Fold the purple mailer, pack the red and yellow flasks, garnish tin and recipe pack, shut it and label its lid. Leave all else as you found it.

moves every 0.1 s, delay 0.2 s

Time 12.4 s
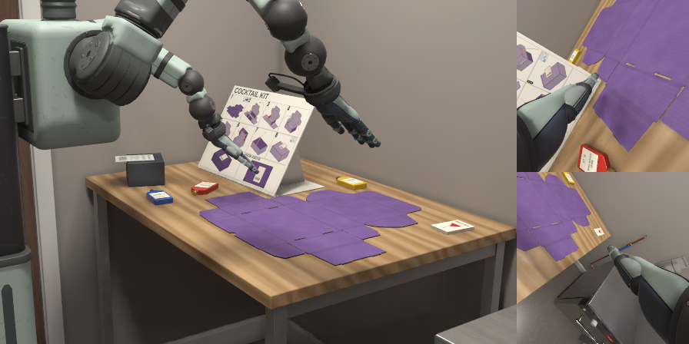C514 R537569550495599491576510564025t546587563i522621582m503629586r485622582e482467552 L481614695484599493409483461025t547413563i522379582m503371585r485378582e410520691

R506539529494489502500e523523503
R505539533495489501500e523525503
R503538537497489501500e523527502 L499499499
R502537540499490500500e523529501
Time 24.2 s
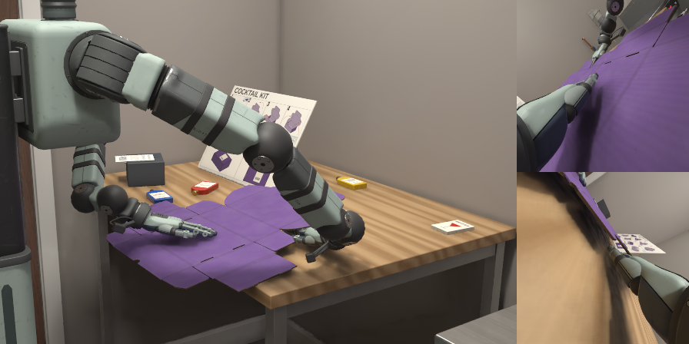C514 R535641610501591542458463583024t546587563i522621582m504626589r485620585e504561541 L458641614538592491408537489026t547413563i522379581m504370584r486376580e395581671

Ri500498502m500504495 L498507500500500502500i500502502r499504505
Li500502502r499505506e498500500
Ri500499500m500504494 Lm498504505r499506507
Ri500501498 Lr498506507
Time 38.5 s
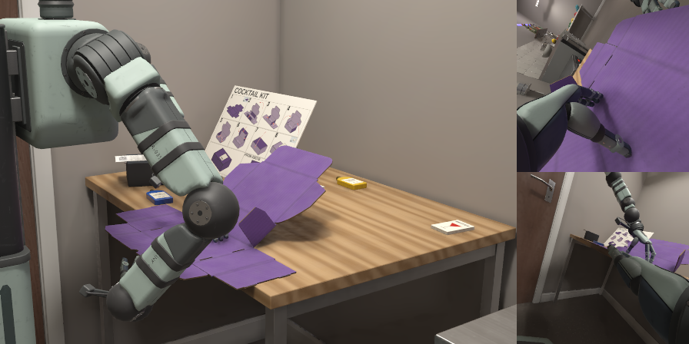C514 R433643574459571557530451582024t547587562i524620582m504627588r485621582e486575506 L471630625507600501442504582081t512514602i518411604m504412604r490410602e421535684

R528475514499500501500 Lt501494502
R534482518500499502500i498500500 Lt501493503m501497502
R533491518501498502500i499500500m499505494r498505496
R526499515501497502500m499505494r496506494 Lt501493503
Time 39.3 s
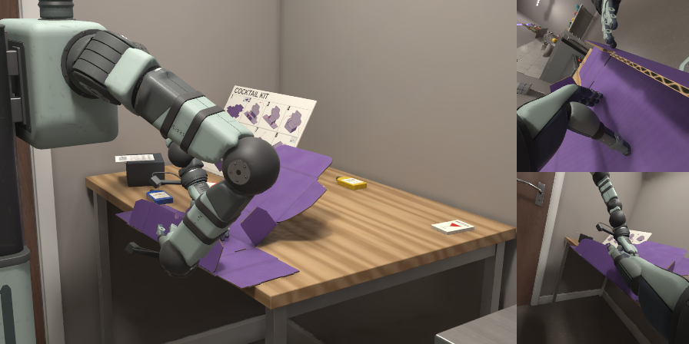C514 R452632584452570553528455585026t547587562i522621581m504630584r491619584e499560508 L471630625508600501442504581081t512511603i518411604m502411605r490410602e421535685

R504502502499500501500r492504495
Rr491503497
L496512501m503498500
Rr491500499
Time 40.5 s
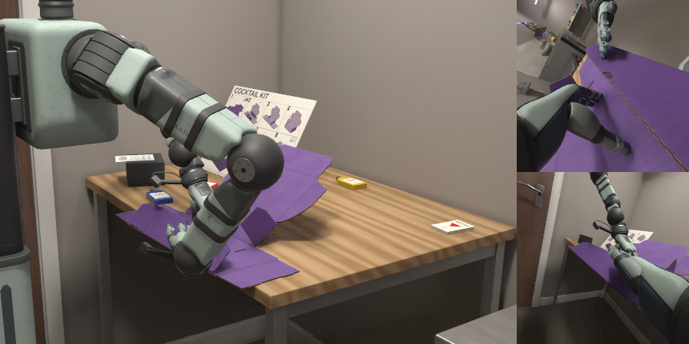C514 R454632585451570553526454585025t547587562i523621581m504629585r486622581e500560509 L471630625507600502441503581081t513512603i518411604m503410605r490410602e422535684

Rr489500496
R496500495499502500500r489497500 Lm503499501
R481496486499505498500r489500496
R469496479499506498500r492497499e485512483
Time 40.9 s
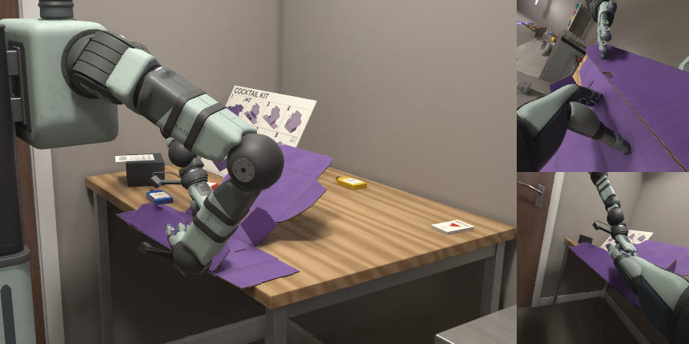C514 R453631585452570553526454585025t547587562i523621581m504629585r483622582e500560508 L471630625507600502441503581081t513511603i518411604m503410605r490410602e421535684

R464504477499505498500r493501494 Lt500490503
R472508480498501497500r499501495
R489504485495494495500r506503499 Lm502499502
R503499488493489493500r510503500
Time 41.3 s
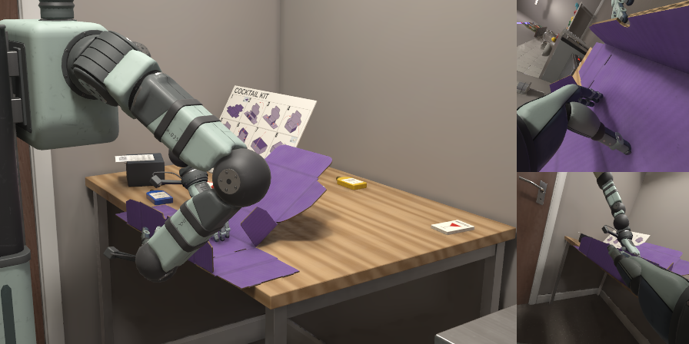C514 R440632576459573555529454584025t547587562i523621581m504629585r474621578e493566503 L471630625507600502441503581081t513511603i518411604m504410605r490410602e421535685

R507498488492488492500r507499504 Lt500490502
R505498486491487492500r505498503
R505498485491487492500 Lm502500501
R506498485492487493500
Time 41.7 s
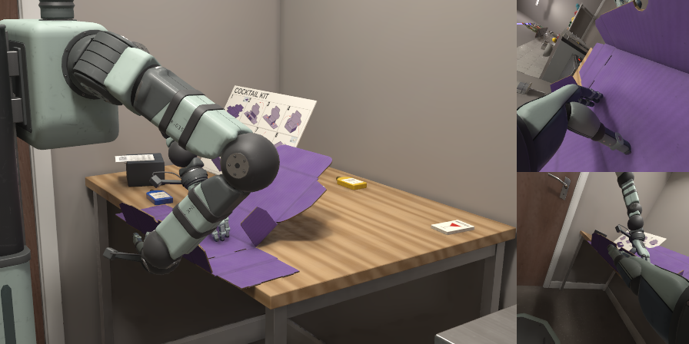C514 R442632569460583538509462592025t547587562i523621581m504629585r484622581e499555502 L471630625507600501441503581081t513511603i518411604m504410606r490410602e421535685

R509497484492487493500e508471495
R512495483491487492500 Lt500489503m502500500
R515494482491487492500
R519493482492486492500
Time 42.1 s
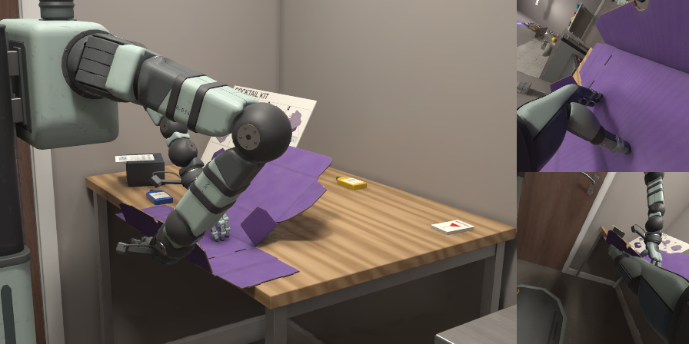C514 R446631562465592519486475596025t547587562i523621581m504629585r485622581e503543500 L471630625507600501441503581081t513511603i518411604m504410606r490410602e421535685

R523493483492486492500
R525493483492487492500
R528492483492487491500 Lt499488503
R530493483491487491500e503468507
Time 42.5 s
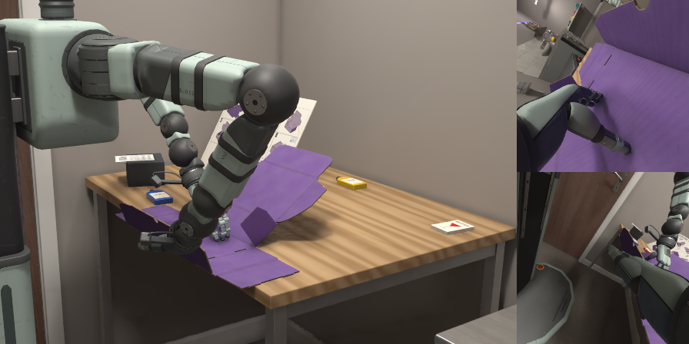C514 R456628553474597502465489593025t547587562i523621581m504629585r485622581e505528500 L471630625507600502441503581081t513512603i518411604m504410605r490410602e421535684

R529495484491488491500e503474512
R528497486492488492500
R527500490493489492500 Lt499487503
R527501499495492495500
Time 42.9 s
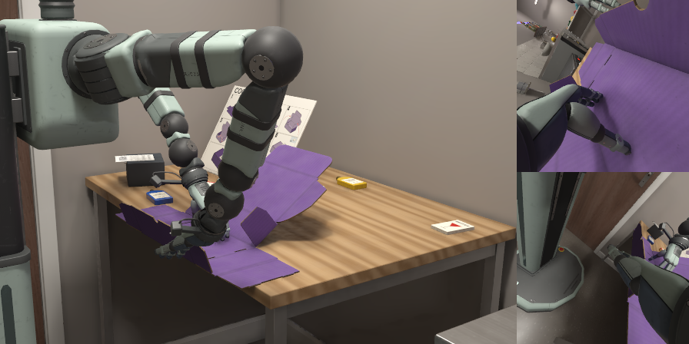C514 R469626545489598486447506585025t547587562i523621581m504629585r485622581e507515505 L471630625507600502441503581081t513511603i518411604m503410605r490410602e421535685

R529498511497499499500
R530494521498503502500 Lm502501502
R528492525497503502500r500499501
R524492528496501500500
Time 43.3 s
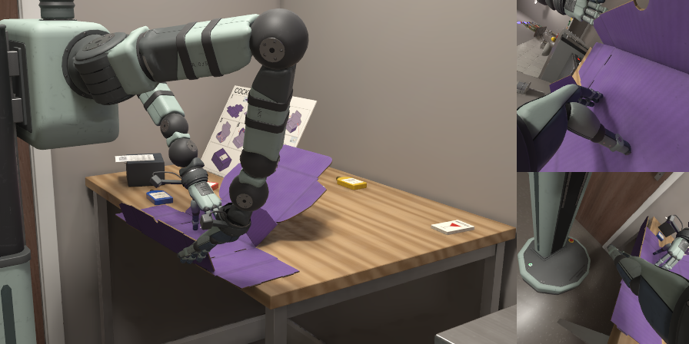C514 R481625549492598480444512582025t547587562i523621581m504629585r486622581e509511513 L471630625507600502441503581081t513511603i518411604m503410605r490410602e421535685

R518491531495497497500r499500500
R511490534494494495500
R504489536493492493500 Lt499487503
R493488533492493491500r498501499e496486545
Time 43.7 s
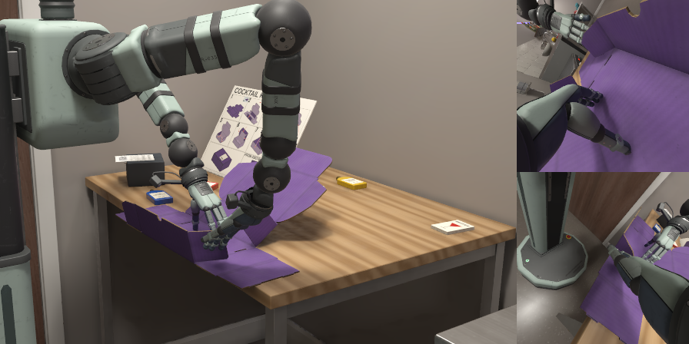C514 R490620562496596472441520578025t547587562i523621581m504629585r486620583e511506528 L471630625507600502441503581081t513511603i518411604m503410605r490410602e421535685

R481485526492498490500m499500501 Lt499486503
R471485517493503494500r500501500
R466490510495505500500m499502498
R468496504496505504500i500501499 Lm502502501
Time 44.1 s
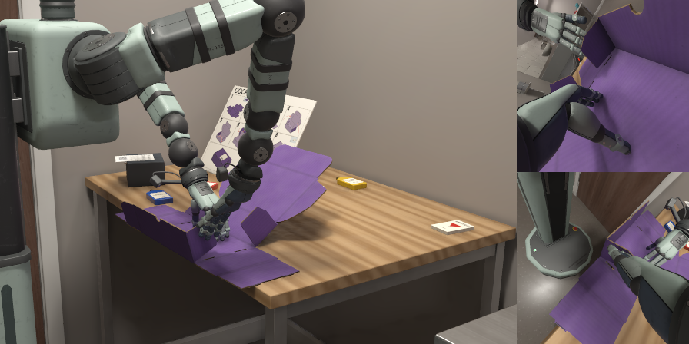C514 R482614573509592461442536573024t547587562i523620582m504628587r484622582e508500545 L471630625507600502441503581081t513511603i518411604m503410605r490410602e421535685

R473501499497503504500
R478505497497502503500
R479506497497502503500i501501499
R484504498498501503500 Lt500486503
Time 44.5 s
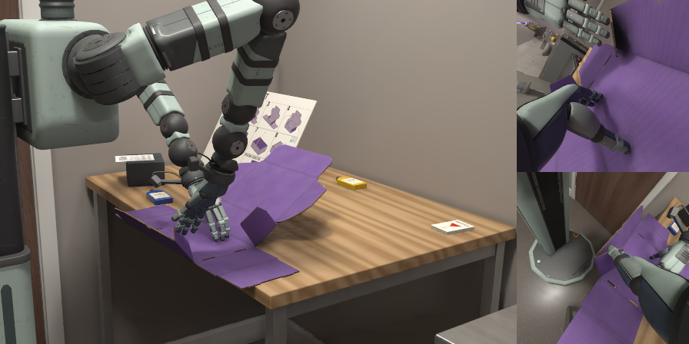C514 R470614574502590456444538574025t547587562i522620582m503629586r485622582e507501552 L471630625507600502441503581081t513511603i518411604m503409605r490410602e421535685

R492502498 Lm502503501
Lt500487503
hold
hold
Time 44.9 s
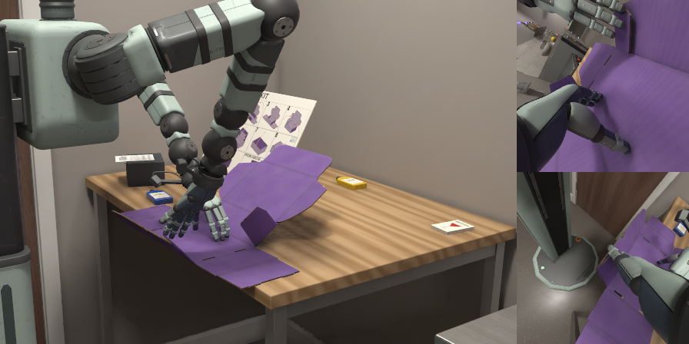C514 R465615573499589454444538574025t547587562i522621581m503629586r485622582e507503554 L471630625507600502441502581081t513511603i518411604m503410605r490410602e422535684

Lt499488503
hold
Lm502503502
Ri502500499 Lt499488502m502503502
hold
Lm502504502
Ri501499500 Lt499489503
Lt499490502
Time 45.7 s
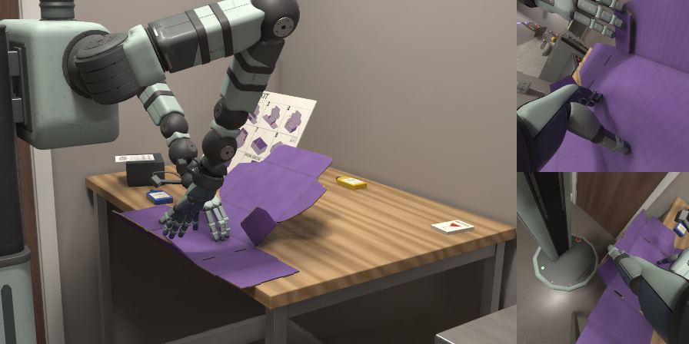C514 R465615573499589454444538574025t547587562i523621580m503629586r485622582e507503553 L471630625507600502441503581081t513511603i518411604m503410605r490410602e421535685

Lt499491502
Ri500499501 Lt499492502
Lt499492501
Ri500500501 Lt499493501
Ri500499502 Lt499494501
hold
R502501500
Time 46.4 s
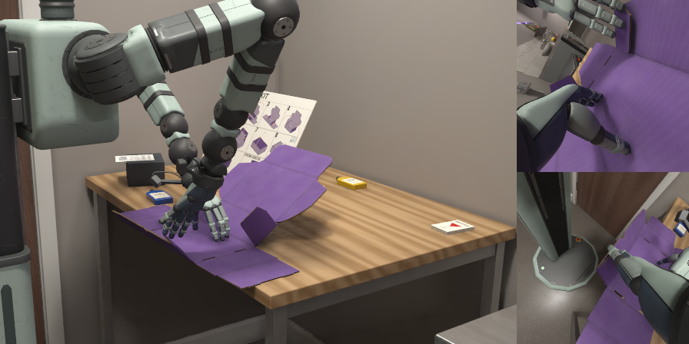C514 R465615573499589454444538574025t547587562i523621581m503629586r485622582e507503553 L471630625507600502442503581081t513512602i518411604m503410605r490410602e421535685

Ri499499502
Lm502504501
hold
hold
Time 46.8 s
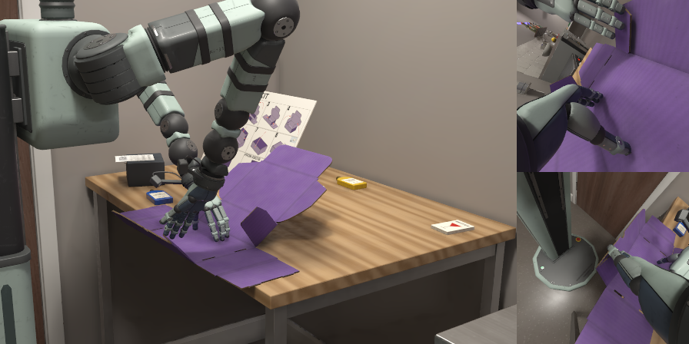C514 R466615574499589454443537574025t547587562i522620582m503629586r485622582e508503553 L471630625507600502442503581081t513512602i518411604m503410605r490410602e421535685

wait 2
Ri501500500
hold
Lt498493501
Ri500500499
Lt498494501m503504502
hold
Ri500500501
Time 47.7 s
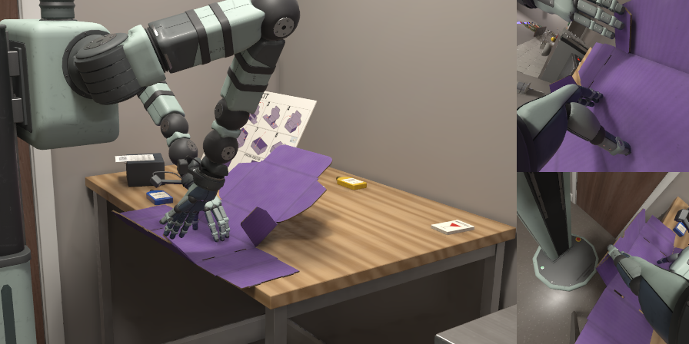C514 R466615574499589454444538574025t547587562i522620581m503629586r485622582e508503553 L471630625507600502441502581081t513512602i518411604m503410605r490410602e422535684

R500500499
Ri500500501
hold
Ri500499501
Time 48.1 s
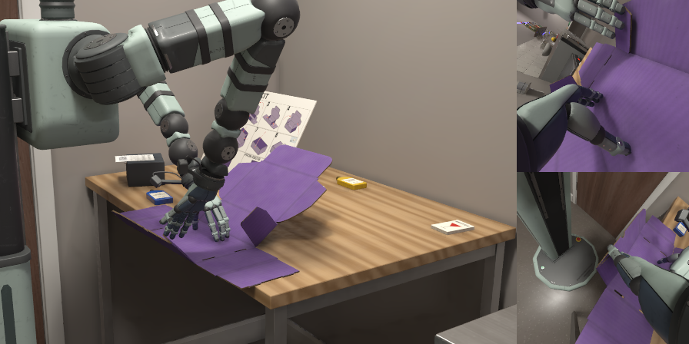C514 R466615573499589454444538574025t547587562i522621582m503629586r485622582e508503553 L471630625507600502441503581081t513512602i518411604m504410605r490410602e421535684

Ri500498502
hold
R503498499500500499500i501500499 Lm502505502
R513491495502498497500i501501498
R522483490504495495500
R525479489504494494500
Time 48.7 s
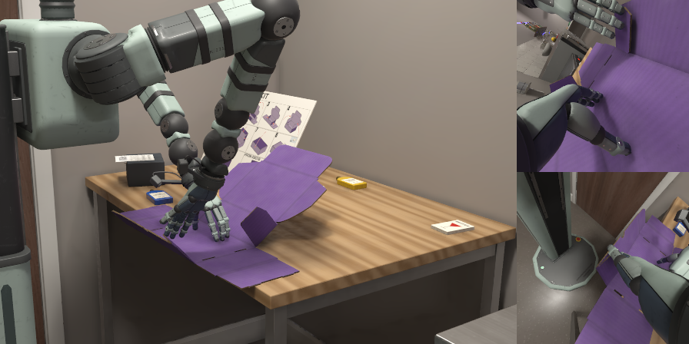C514 R467614573500589455444538573025t547587562i522620582m503629586r485622582e507501551 L471630625507600502441503581081t513512602i518411604m504410605r490410602e421535684

R523476489504495495500e493475470
R517468489e489471466
R512465489501500500500e486471464
R513480493505504505500e493490461
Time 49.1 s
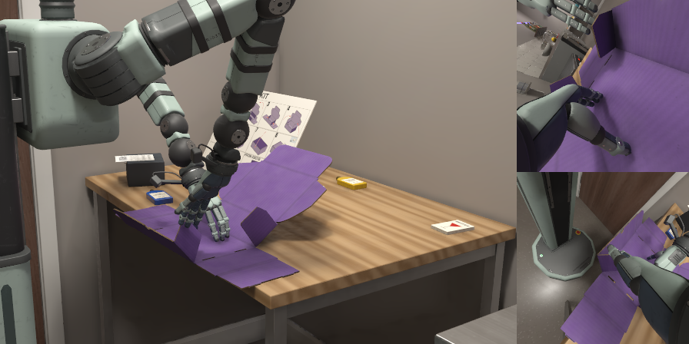C514 R477604568510591461441537572025t547587562i523620581m503629586r485622582e504489537 L471630625507600502441503581081t513512602i518411604m503410605r490410602e421535685

R518499498509508509500e504511458
R526516498511510511500e510527463
R529527496512511510500
R527535493512511509500
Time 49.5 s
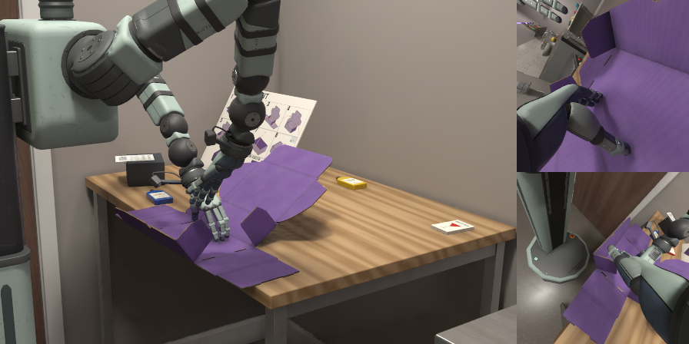C514 R484598566500595470444525579025t547587562i523621581m503629586r485622582e504491520 L471630625507600502441503581081t512512602i518411604m503410605r490410602e421535684

R521538491512511508500
R511539487512511507500
R499538483512512506500
R486534479513513505500
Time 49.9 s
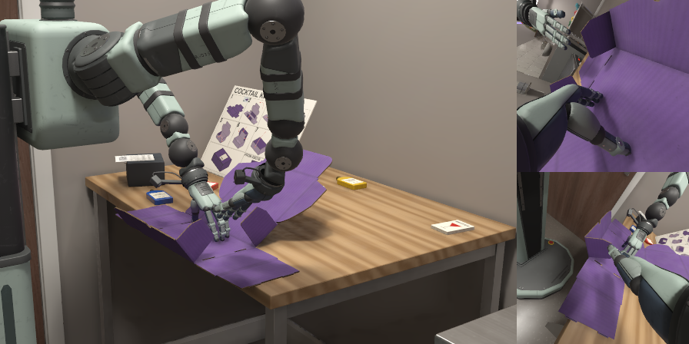C514 R494614563483598489457502590025t547587562i523621581m503629586r485622582e507510509 L471630625507600501441503581081t513512602i518411604m503410605r490410602e421535685

R475529477514513504500
R466526475514512503500
R463523475513512502500
R467519479512511500500
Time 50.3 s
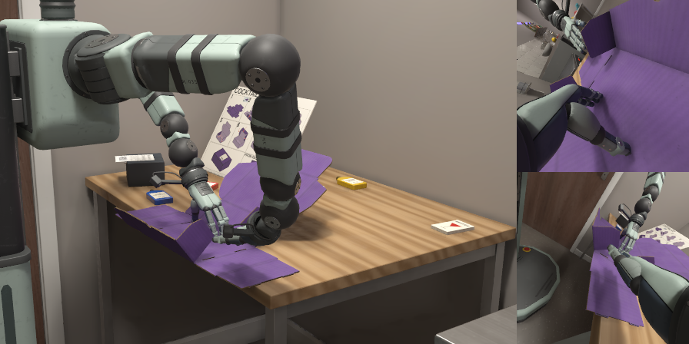C514 R487628554475596513475481595025t547587562i523621581m503629586r485622582e501526493 L471630625507600502441503581081t513512602i518411604m503410605r490410602e421535685

R473517481511510499500e491528493
R480518484511509499500e497531504
R487520488510508498500e497538509
R490522489510507497500e492543509
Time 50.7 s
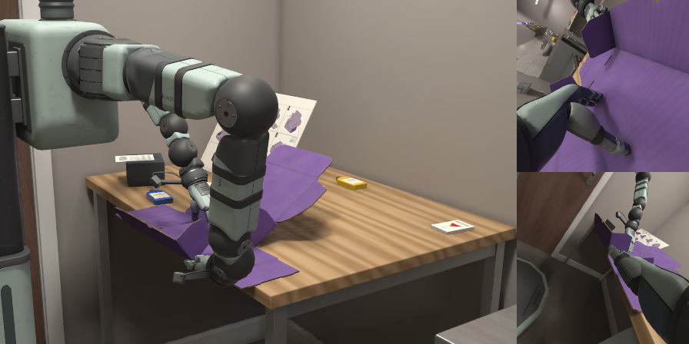C514 R473637545479592533490464593025t547587562i523621581m503629586r485622582e496539489 L471630625507600502441503581081t512512602i518411604m503410605r490410602e421535685

R495529492509506497500e486550511
R501540495506504498500 Lm502504501
R506534507503502499500
R511515522
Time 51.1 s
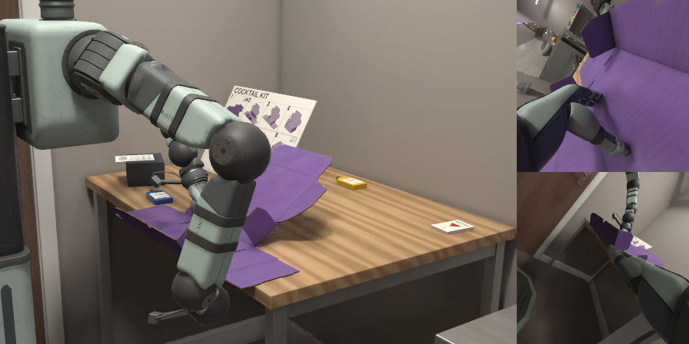C514 R471648541486587548497452587025t547587562i523621581m503629586r485622582e490561494 L471630625507600502441503581081t512512602i518411604m503410605r490410602e421535685

R514500529
R514491527
R511482517499500502500
R505472504499500506500
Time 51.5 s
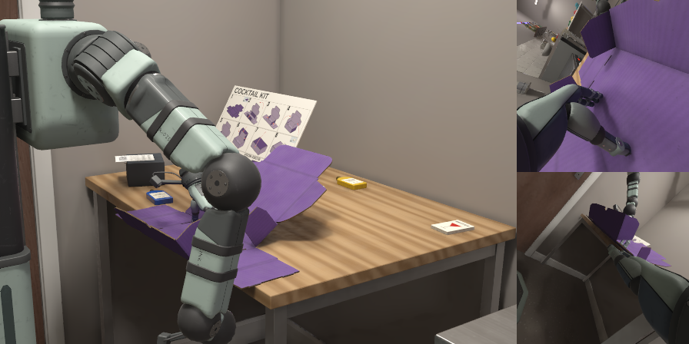C514 R476654550487586549498450587025t547587562i523621581m503629586r485622582e493563499 L471630625507600502441503581081t512513602i518411604m503410605r490410602e422535684

R505466498499498506500 Lm503504502
R510465497500495504500m500500499
R512465500500493503500e506461487
R510465503499492502500i499499501m501503496
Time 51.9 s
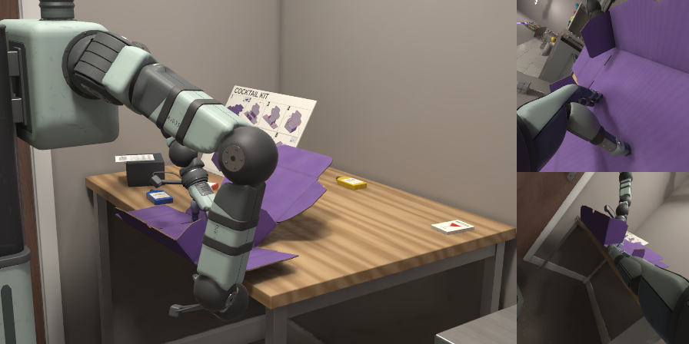C514 R479641552481586548499451587024t547587562i523621581m503627588r485622582e498548496 L471630625507600502441503581081t512513602i518411604m503410605r490410602e421535684

R506465508499491501500i499500501m501503497
R504466512499491500500i499499501
R502467517499491500500i498500500m502504496 Lm502504503
R501469521499492499500i497501499
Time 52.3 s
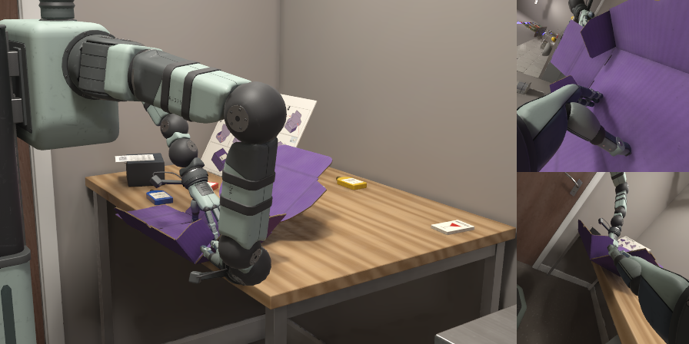C514 R482627554473586543489453588023t547587562i525620582m503625589r485622582e500531492 L471630625507600502441503581081t513513602i518411604m504410605r490410602e421535685

R499474524498494497500i496502498m502505495
R496480525495495494500m501504496e508476516 Lm502503502
R495485525493495493500m501504496e508476518
R495488523492494492500m500503496e509478524
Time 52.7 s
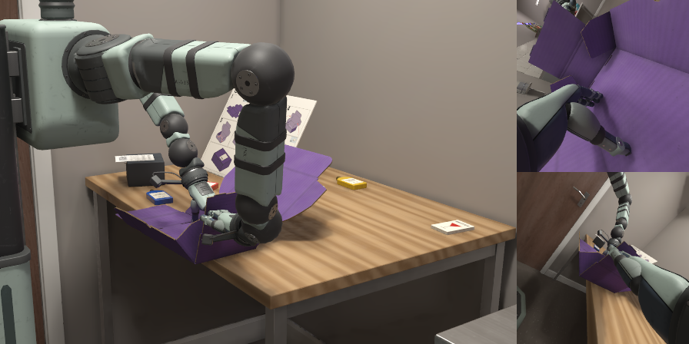C514 R482614563472588537478456587025t547587562i522620581m504629585r485622582e504519498 L471630625508600501441504581081t513512602i518411604m504411606r490410602e421535685

R496492522491493491500i501500500m500501499 Lm502503501
R497494521490492491500
R497498520490491491500m499499500
R496503519490491490500
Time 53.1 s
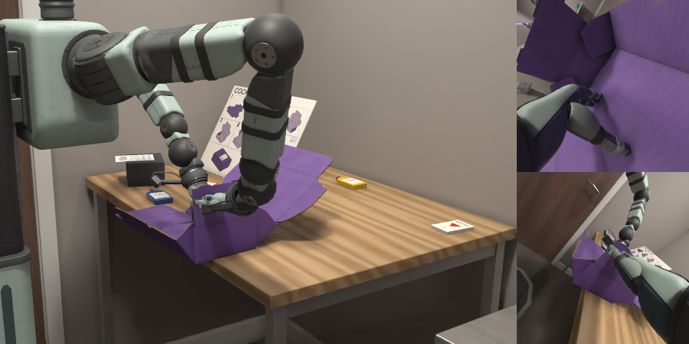C514 R480610574482596521463474589026t547587562i523620581m505632583r485622582e508510510 L471630625507600501441503581081t513512602i518411604m503411606r490410602e421535685

R494509516490493490500
R494516513489495491500m499499502
R496515509491497493500m499497504
R499508504 Lm502503501
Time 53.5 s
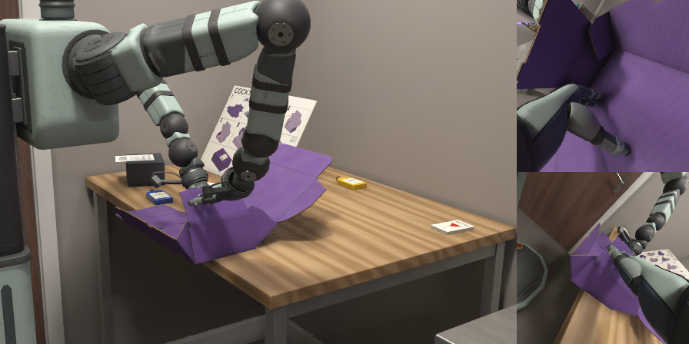C514 R479612580493600507452491587027t547587562i523620581m504633580r485622582e511506528 L471630625507600501441503581081t513512602i518411604m503410605r490410602e421535685

R500503500
Rm499493509
Rm500493510
Rm500492510
